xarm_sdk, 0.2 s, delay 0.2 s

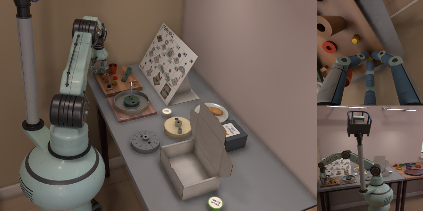R 432 482 48, 1 0 -100, -14 99 0, 9, tips 0 -12 147, 11 6 148, -11 7 148. Base. Camera -474 -962 1082, 55 58 -60, 74 -67 3
arm.set_servo_cartesian([432.3, 482.2, 47.7, 179.8, 0.6, -171.7])
arm.set_gripper_position(54)
arm.move_thumb(0.0, -12.1, 147.4)
arm.move_index(11.0, 6.0, 147.7)
arm.move_middle(-11.2, 6.5, 147.6)
base.move(0.0, 0.0, 0.0)

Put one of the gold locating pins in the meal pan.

arm.set_servo_cartesian([432.2, 482.2, 47.2, 179.8, 0.6, -171.7])
arm.set_gripper_position(172)
arm.move_thumb(0.0, 16.7, 126.2)
arm.move_index(-24.1, -14.1, 114.9)
arm.move_middle(23.6, -13.5, 114.8)
